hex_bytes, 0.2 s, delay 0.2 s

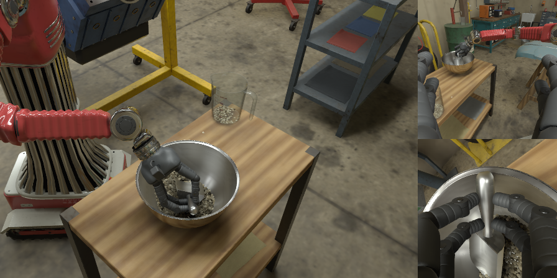R -5 711 528, 62 70 -36, -78 49 -39, 12, tips 19 -15 144, 18 13 144, -18 11 144, -18 -11 144. L -115 412 1260, -18 7 -98, -98 0 18, 126, tips 18 74 147, 18 -74 147, -18 -74 147, -18 74 147. Camera 828, 4 69 72, 100 -6 0

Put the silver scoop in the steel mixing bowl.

800800800800800800E268007D880D80083C81680083C8158007BD80D800800800800800800000800800800800800800800800800800800800
